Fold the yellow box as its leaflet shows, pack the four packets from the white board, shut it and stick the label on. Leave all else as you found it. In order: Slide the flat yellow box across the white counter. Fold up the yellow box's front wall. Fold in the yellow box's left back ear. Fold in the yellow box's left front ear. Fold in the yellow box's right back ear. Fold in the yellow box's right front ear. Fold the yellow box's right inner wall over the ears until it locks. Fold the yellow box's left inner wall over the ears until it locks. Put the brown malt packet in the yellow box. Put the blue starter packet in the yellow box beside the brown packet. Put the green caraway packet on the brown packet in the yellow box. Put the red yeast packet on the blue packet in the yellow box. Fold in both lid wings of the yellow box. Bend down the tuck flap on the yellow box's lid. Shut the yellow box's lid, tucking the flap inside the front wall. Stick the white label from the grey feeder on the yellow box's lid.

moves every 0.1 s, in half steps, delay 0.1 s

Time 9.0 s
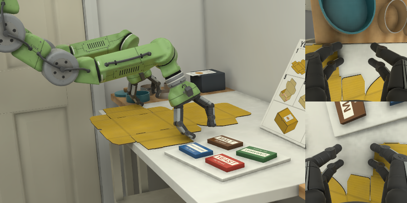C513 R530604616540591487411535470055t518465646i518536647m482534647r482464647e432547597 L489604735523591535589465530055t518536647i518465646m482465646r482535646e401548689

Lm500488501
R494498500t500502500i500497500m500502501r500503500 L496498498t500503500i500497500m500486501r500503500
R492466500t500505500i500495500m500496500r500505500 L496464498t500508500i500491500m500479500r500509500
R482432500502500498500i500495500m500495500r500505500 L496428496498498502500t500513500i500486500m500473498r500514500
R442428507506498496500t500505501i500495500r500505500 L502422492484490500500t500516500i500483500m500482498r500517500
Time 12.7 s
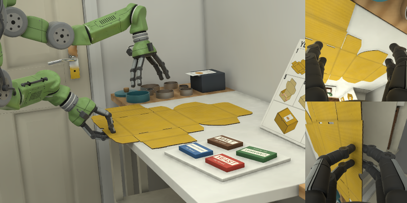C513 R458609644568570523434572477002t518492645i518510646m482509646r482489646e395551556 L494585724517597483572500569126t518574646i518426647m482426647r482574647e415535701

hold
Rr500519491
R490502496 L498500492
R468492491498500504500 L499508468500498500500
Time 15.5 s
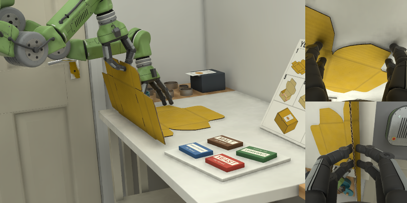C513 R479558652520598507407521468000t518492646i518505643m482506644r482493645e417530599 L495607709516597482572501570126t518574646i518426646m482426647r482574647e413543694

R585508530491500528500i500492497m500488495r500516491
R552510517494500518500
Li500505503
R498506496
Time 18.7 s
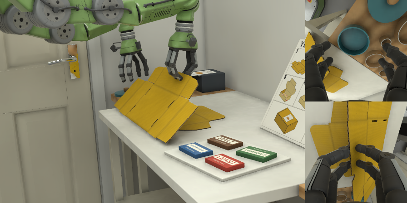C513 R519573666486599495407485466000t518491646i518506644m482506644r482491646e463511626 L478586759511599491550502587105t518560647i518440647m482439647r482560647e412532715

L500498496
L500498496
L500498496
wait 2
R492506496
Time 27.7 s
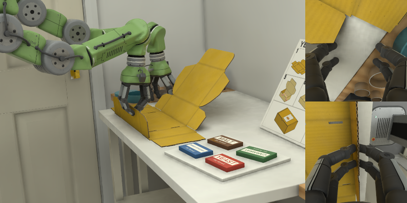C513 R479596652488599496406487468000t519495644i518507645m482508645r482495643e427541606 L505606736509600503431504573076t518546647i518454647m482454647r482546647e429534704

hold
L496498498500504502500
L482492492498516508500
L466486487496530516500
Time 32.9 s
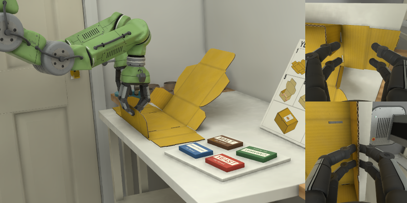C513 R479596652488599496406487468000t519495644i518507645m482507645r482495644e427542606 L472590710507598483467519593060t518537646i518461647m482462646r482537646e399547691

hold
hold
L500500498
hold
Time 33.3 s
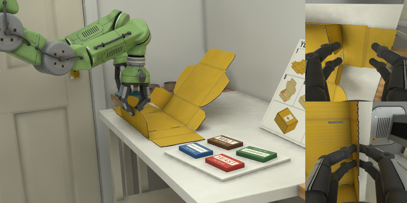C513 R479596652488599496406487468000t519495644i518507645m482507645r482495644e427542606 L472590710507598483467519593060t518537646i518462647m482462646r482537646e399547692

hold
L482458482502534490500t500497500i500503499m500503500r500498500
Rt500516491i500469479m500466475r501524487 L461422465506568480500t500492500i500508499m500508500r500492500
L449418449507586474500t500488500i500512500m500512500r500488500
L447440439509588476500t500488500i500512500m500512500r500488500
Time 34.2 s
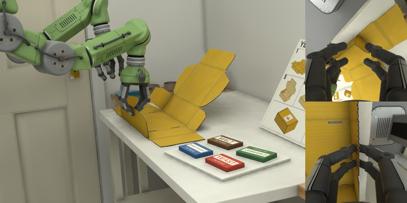C513 R479596652488599496406487468000t519495644i518507645m482507645r482495644e427542606 L460572693516597484560503580024t518520645i518480645m482481645r482519644e382542682

L531550457522586484500t500502502i500497502m500498502r500503502
L531564465518568486500t500498502i500501502m500502502r500499502
L523576473510538490500t500498501i500501502m500501502r500499502
L514580482t500498500i500502500m500502500r500499500
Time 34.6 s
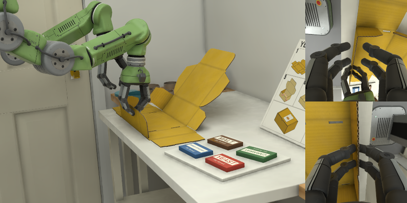C513 R479596652488599496406487468000t519495644i518507645m482507645r482495644e427542606 L466583685519598488593486534023t518519647i518481647m482482647r482519646e381545681

L508572488500502498500t500488496i500516494m500516494r500484494
L504556494t500498500i500502500m500502500r500498500
L502532496t500497500i500502501m500502501r500498501
Lt500499502i500499503m500500503r500501503
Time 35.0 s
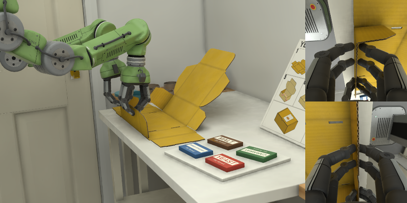C513 R479596652488599496406487468000t519495644i518507645m482507645r482495644e427542606 L468597683519597488594485531008t518513645i518488645m482489645r482512645e380549681

Lt500497501i500503501m500503501r500498501
Lt500496500i500504500m500505500r500496500
L498500500t500495500i500505500m500506500r500495500
Lt500495500i500505500m500505500r500495500
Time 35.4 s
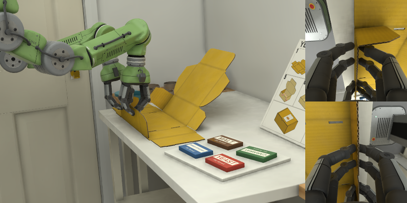C513 R479596652488599496406487468000t519495644i518507645m482507645r482495644e427542606 L468598682520597488594485531003t518509647i518490647m482491647r482510646e380549681

Lt500501500i500505500m500500499r500498500
Lt500491496i500513494m500514493r500487494
Lt500482490i500525485m500527484r500475485
Lt500475484i500534476m500535476r500465476
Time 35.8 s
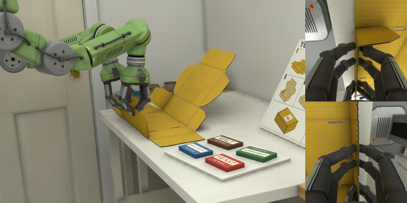C513 R479596652488599497406487468000t519495644i518507645m482507645r482495644e427542606 L468598682520597488594485532000t518507646i518494646m482494646r482508646e380549681

Rt499516492m501466474r501523488 Lm500533477r500466477
Li500532478r500467478
Lt500477486m500533478
hold
hold
hold
L500496502
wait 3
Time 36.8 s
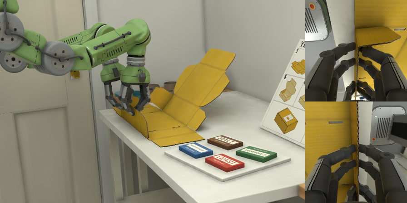C513 R479596652488599496406487468000t518494644i518507645m482507645r482494644e427542606 L468598683519597488594485531000t518506646i518494646m482495646r482507646e380549681

R494514496t500508496i500483491m500481489r500512495
Rt500501500i500499500m500499500r500501500
Rt500499500i500501500m500501500r500499500
Rt500498500i500501500m500501500r500498500
Rt500497500i500501499m500501499r500498500
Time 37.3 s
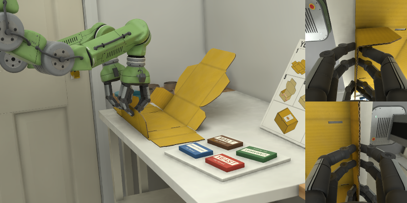C513 R479597652487599496406487468001t518493645i518510645m482510646r482493644e427542606 L468598683520597488594485531000t518506646i518494646m482494646r482507646e380549681

Rt500497500i500501499m500502499r500498500 L498498500
Rt500491501i500507500m500507500r500492501
Rt500491502i500507502m500507502r500489502
Ri500506502m500506502r500489502
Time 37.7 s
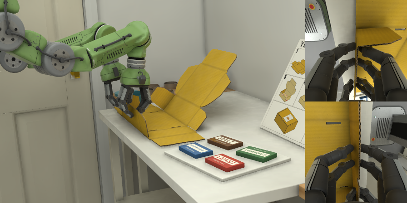C513 R478598652487599496406486468014t518485646i518515645m482515645r482485645e427543606 L468597683520597488594485531000t518506646i518494646m482494646r482507646e380549681

Rr500495501
R500478498t500494500i500507500m500507500r500495500 L498506498
R500440498t500490500i500510500m500511500r500492500 L498516498500504500500
R510426492500510498500t500495500i500505500m500505500r500496500 L500518498500506504500
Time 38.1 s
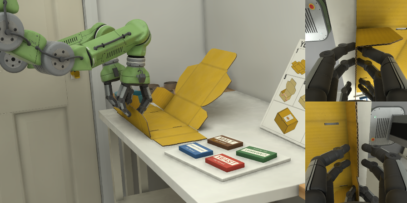C513 R478592652487599496406486468029t518477646i518522646m482522646r482477646e427540606 L468598683520597488594484530000t518506645i518494646m482494646r482507645e380549681

R534442479500528494500t500493500i500507500m500507500r500493500 L500516498498504510500
R567466460498556490500t500490500i500511500m500510500r500490500 L502516500494500516500
R603476444498584486500t500485500i500516500m500515500r500485500 L506516502493500526500
R621484435500598484500t500484500i500518500m500518500r500483500e552504491 L508514502491500532500i500533477m500533478
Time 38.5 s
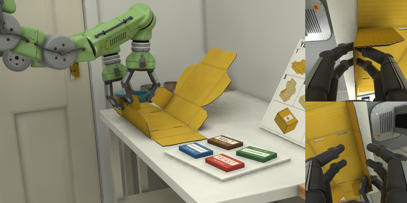C513 R491583644493600499400493505053t518465647i518534647m482533647r482466646e432538605 L468598683510598485595495529000t518505645i518493646m482494646r482506645e387548682

R625490433500600486500m500513500e558500491 L508516502491500532500
R615500435500596490500i500507500 L502516500493500526500m500535477r500469480
R603510440500592494500
R595522444502588494500 L494516498498500506500
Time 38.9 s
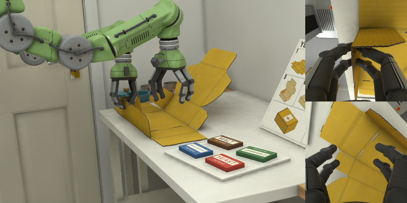C513 R516583631500600501427499569076t518454646i518546647m482546647r482455646e446538603 L470598683494598480595511529000t518505645i518493646m482493646r482505644e397544684

R589532446502590494500
R585540456504588492500
R583546470506584492500
R576552490506572492500
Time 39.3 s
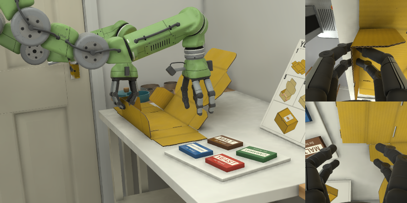C513 R534591621505600502482499598076t518454646i518546647m482546647r482454646e457537600 L470598683494598480595511529000t518505645i518493646m482493646r482505644e398544684

R568560508508556492500
R547560523506534492500
R521556532502512494500
R501542530500498496500
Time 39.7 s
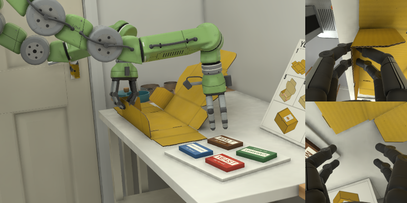C513 R545603624509600503510496599076t518454646i518546647m482546647r482454646e465533602 L470598683494598480595512529000t518505645i518493646m482493646r482505644e397544684

R494520518
hold
R500500502
R500500502
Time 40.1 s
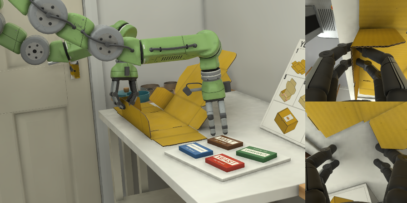C513 R544606626510599503508496600076t518454646i518546647m482546647r482454646e464533603 L470598683494598480595512529000t518505645i518493646m482493646r482505644e397544684

hold
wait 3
R500500502
hold
hold
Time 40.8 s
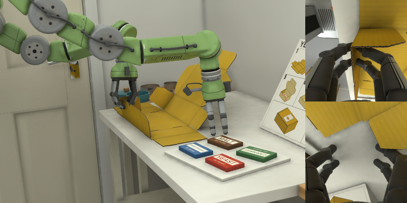C513 R544606627510599503508496600076t518454646i518546647m482546647r482454646e465533604 L470598683494598480595512529000t518505645i518493646m482493646r482505644e397544684

hold
R484494496496482510500
R468490493492464518500
R458492489492464518500
R452500487494472514500
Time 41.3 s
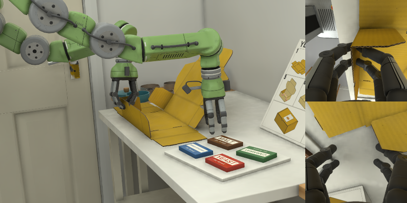C513 R540604626502600501492499600076t518454646i518547647m482546647r482454646e465532604 L470598683494598480595512529000t518505645i518493646m482493646r482505644e397544684

R452502489496476508500
R452506491498476502500
R446504491502476496500
R442496495504480490500
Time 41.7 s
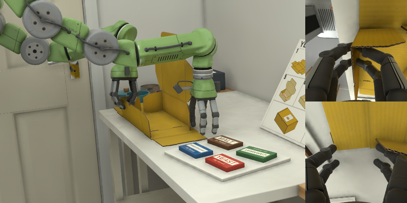C513 R530605623498600499475500597076t518454646i518547647m482546647r482454646e456540602 L470598683494598480595512529000t518505645i518493646m482493646r482505644e398544684

R450488513506488484500
R463486535506494480500
R469486553506498482500
R469488563504500490500
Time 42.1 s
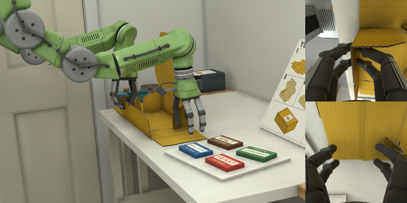C513 R521602628510599503467500594076t518454646i518546647m482546647r482454646e441548600 L470598683494598480595512529000t518505645i518493646m482493646r482505644e398544684

R478480567502500496500
R487476566
R497486564
R501504560
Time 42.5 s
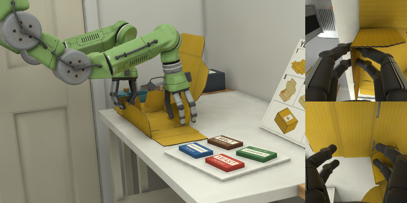C513 R517598641513599505467500594076t518454646i518546647m482545647r482454646e441547605 L470598683494598480595512529000t518505645i518493646m482493646r482505644e398544684

R507518548m500503500
R509516530
R494486492
R473454457t500502500i500498500m500500499r500502500
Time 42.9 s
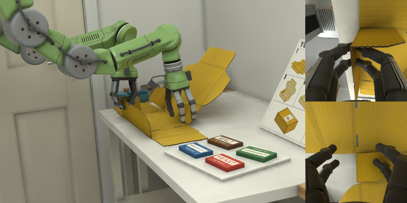C513 R518601650513599504467500594076t518454646i518546647m482546647r482454646e443546608 L470598683494598480595512529000t518505645i518493646m482493646r482505644e398544684

R464436423500500500500t500504500i500494500m500493500r500506500
R458436403500500504500t500509499i500487499m500486499r500514499
R436456399500500508500t500515498i500478497m500478497r500522497
R410476402500500510500t500499500i500502500m500503500r500497500
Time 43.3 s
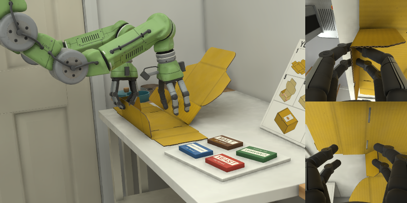C513 R510588633512599505467499594060t518461646i518537646m482537646r482464646e433549599 L470598683494598480595512529000t518505645i518493646m482493646r482505644e398544684

R392490406500500512500r500490501
R388494413502500514500t500498501i500506501m500506501r500493501
R412504432504500514500t500498500i500504500m500504500r500496500
R445518455502500514500t501500500i500501500m500500501r500499500
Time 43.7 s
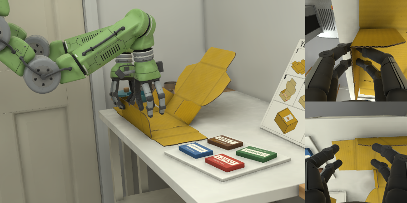C513 R488586615505600508467494594062t518461646i518539646m482539646r482461646e415551589 L470598683494598480595512529000t518505645i518493646m482493646r482505644e398544684

R473546475502500512500t500499500i500501500m500501500r500499500 L496514498
R492568488502500510500t500501500i500499500m500499500r500501500e490514494
R518558508504500508500t500505500i500493500m500493500r500507500
R545532525506500504500t500502500i500498500m500498500r500502500
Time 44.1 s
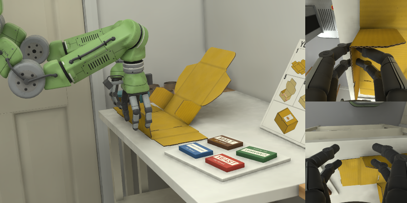C513 R483596611497599510467489594063t518461646i518539646m482539647r482460646e414553588 L469598683494598480595512529000t518505645i518493646m482493646r482505644e398544684

R567512538t500506499i500492499m500492499r500508499
R573506548502500500500t500499500i500502500m500501500r500499500
R563502559502500500500i500502500m500503500
R546498567
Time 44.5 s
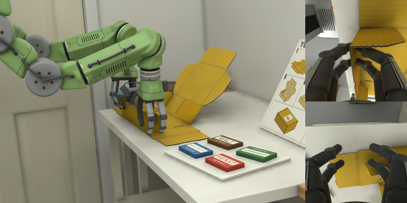C513 R497599619495599513467486594055t518464646i518535646m482534646r482465646e428552593 L470598683494598480595512529000t518505644i518492646m482493646r482506644e398544684

R518498574496500500500m500505500
R494498574492500504500
R474502567492500508500m500502500
R465502553494500510500i500503500m500499500
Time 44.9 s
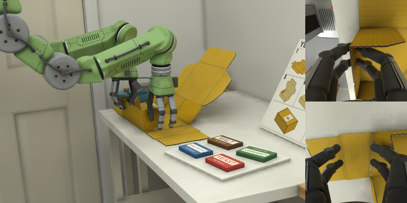C513 R500599634493599509467489594057t518462646i518535646m482539646r482463646e434549600 L470598683494598480595512529000t518505644i518492646m482493646r482505644e398544684

R461504533496500510500
R466502519498500508500i500503500
R496500504500500500500
R526498491504500494500i500505501
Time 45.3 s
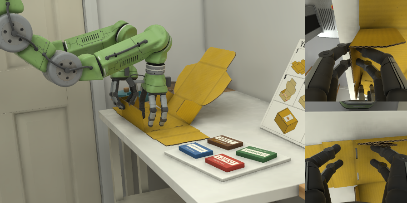C513 R493600640487599506468490594057t518462646i518535646m482538646r482463646e433549602 L469598683494598480595512529000t518505644i518492646m482493646r482505644e397544684

R541494469508500488500
R543488447514500486500
R533462435514500492500
R523438439514500500500i500499500
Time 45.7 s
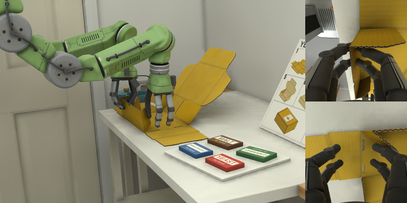C513 R501598633495599513467486593062t518462646i518540647m482538646r482463646e434550597 L470598683494598480595512529000t518505644i518492646m482493646r482505644e398544684

R511452464i500498500
hold
R500500500
hold
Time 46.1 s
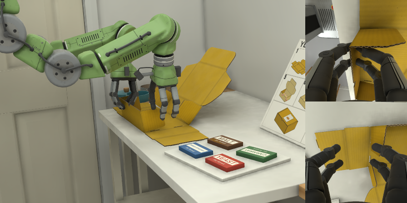C513 R503590627494598518467481593060t518462646i518538647m482538646r482463646e435548595 L469598683494598480595512529000t518505644i518492646m482493646r482505644e398544684

hold
hold
hold
L490512500496498502500
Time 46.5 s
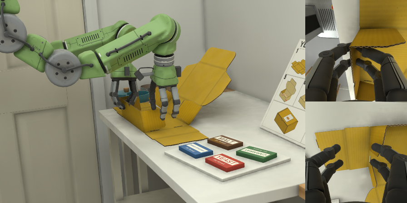C513 R503590627494598518467481593060t518462646i518538647m482538646r482463646e435548595 L469598683494598480595512529000t518505644i518492646m482493646r482505644e398544684

L486508500492498500500
L484506502492498500500
R500496492502500502500 L482502504490498500500
R511484450504502510500 L480498504488496498500
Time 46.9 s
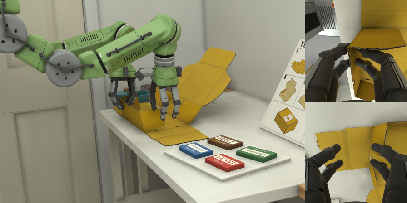C513 R504590626494598518468481593060t518462646i518538647m482538646r482463646e435548595 L468598683495597476595513529000t518505644i518492646m482493647r482505645e395545684

R522478409510502516500 L480496502488496498500
R528508405516502518500 L484496500488498500500
R524548427518502518500 L488494500490498500500
R515568460512502512500 L492496500
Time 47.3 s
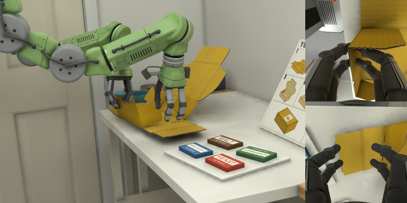C513 R508591611483595527472469591060t518462646i518538647m482538646r482463646e444544588 L465597684496595468594514530000t518505644i518492646m482493647r482505645e393545685

R504564490504502506500
R487544528
R479514558498500498500 L496500502m500536475
R489472558496500494500 L496504500502500500500
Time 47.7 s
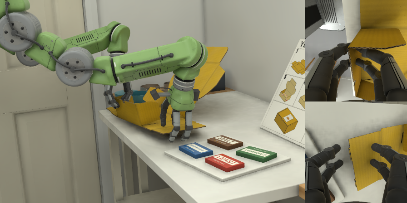C513 R508602611479593531474464590060t518462646i518538647m482538646r482463646e443547589 L465597684496594467594514530000t518505644i518492646m482493647r482505645e392545685

R507434548496498490500 L498508496506500502500
R503412548496498492500 L502510492510500504500
R487408556494500496500t500502500 L502512490512500506500
R478414569496500498500 L500516492512500506500
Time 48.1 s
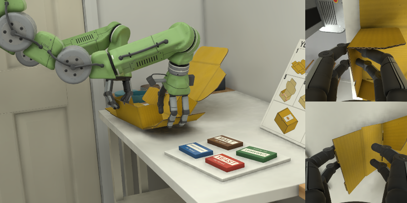C513 R508588622484595527471469591061t518461646i518538647m482538646r482463646e443543593 L465598683495596473594514532000t518504644i518492646m482493647r482505645e393545684

R472426581498500498500t500502500 L498516492510502504500
R468442591 L496516494t500481489i500535477
R468458595t500503500 Lt500480488m500536476
R472480593504500496500
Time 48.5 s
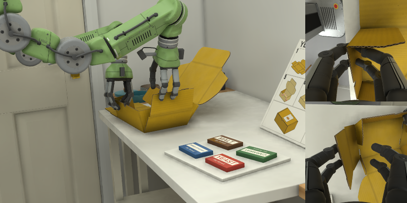C513 R502574639485596525471471591061t518461646i518538647m482538646r482463646e442539601 L465598682494597478594513532000t519504644i518491646m482493647r482505644e394545683

R478500585508500490500 L498516496
R482518576510500492500
R485528564508500498500
R491522538
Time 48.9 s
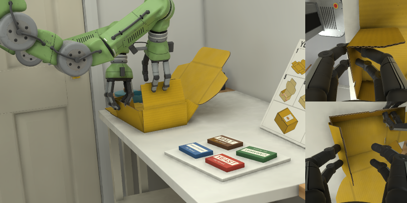C513 R497575657490595529470469590059t519463646i518538647m482538646r482463646e441545606 L465598683494597478594513532000t519503644i518491646m482493647r482505644e394545683

hold
Re486472490
hold
hold
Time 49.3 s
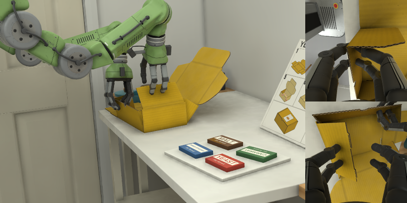C513 R496577660490595530470468590060t519463646i518538647m482538646r482463646e441545607 L465598683494597478594513532000t519503644i518491646m482493647r482505644e394545683

hold
R511476468498498498500t499500500i500494499m500494500r500505500
R521452440492498496500i500489499m500489500r500511500
R530440429482500492500t500499500i500488500m500488500r500511500 L496516496502502504500
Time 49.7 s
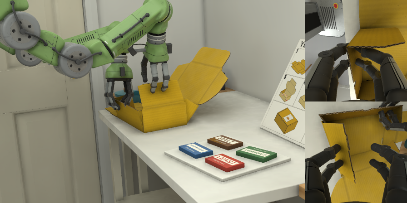C513 R499572654491596528469471590055t518462646i518533646m482533647r482467646e441543605 L465598683494597478594513532000t519503644i518491646m482493647r482505644e394545683

R539446435472500491500t501508499i500493499m500493499r500507499
R553476461468496491500t501509499i500496499m500496499r500505499
R562516489468492493500t500511499i500494498m500494498r500507498
R556548507474492495500t500509499i500492498m500492498r500509498
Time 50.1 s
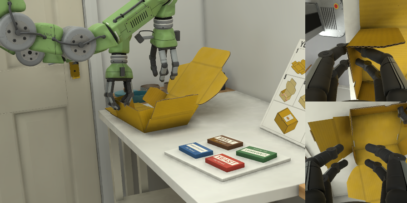C513 R509567645496600507465492593037t519471646i518525645m482525645r482476645e447532608 L465598682494597479594513532000t519503644i518491646m482493647r482505644e394545683

R542566511484494496500t500499501i500501501m500500501r500499501
R522576506t500499501i500501502m500501502r500499502
R508574500t500509498i500488497m500488497r500511497
R500548498t500501501i500502501m500502501r500497501
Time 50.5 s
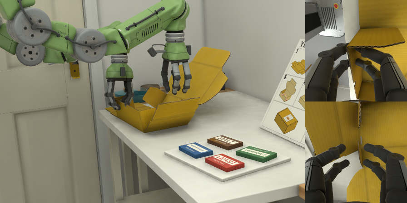C513 R514582647497600500462499593029t519476646i518520645m482520646r482480645e450537611 L465598683493597478594513532000t519503644i518491646m482493647r482505644e394545683

Rt500499501m500505501r500495501
R500502500500500498500
hold
R502504502t500503500i500499500m500499500r500501500
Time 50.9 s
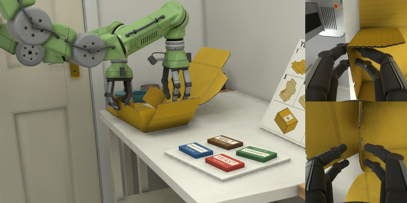C513 R514584647498600500462499593034t519475647i518524647m482525646r482476646e450538611 L465598683494597478594513532000t519503644i518491646m482493647r482505644e394545683

R508520516500492500500t500504499i500494499m500494499r500505499
R515536530498484500500t500502500i500498500m500498500r500501500
R513544528498486500500t500505500i500495500m500496500r500504500
R508544516500492500500m500496501r500503501
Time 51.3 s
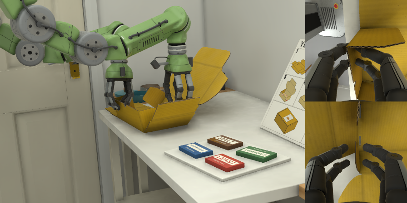C513 R517591651497600498455500590026t519479646i518521646m482521646r482478646e452537614 L465598683494597478594513532000t519503644i518491646m482493647r482505644e394545683

R502538506t500504500r500504500
R500530500i500497499m500497499
R498518498t500506498i500492497m500492497r500508497
Rt500501500i500499500m500499500r500501500
